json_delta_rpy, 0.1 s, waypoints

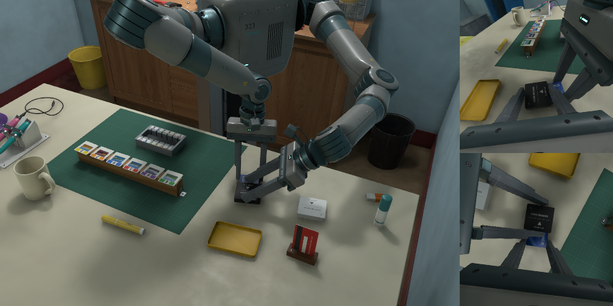R 470 -256 14, 15 -10 -98, -60 -80 0, 53. L 524 -293 25, -46 -61 -64, -80 60 0, 64. Camera 1205 -728 787, -68 38 -62, 49 87 0

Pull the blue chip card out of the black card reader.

{"right": {"position": {"x": -2.8, "y": 2.8, "z": -0.1}, "rotation": {"roll": -0.2, "pitch": 0.5, "yaw": 0.0}, "grip": 0.38}, "left": {"position": {"x": -0.1, "y": 0.8, "z": -0.3}, "rotation": {"roll": 0.3, "pitch": 0.1, "yaw": -0.2}, "grip": 0.45}}
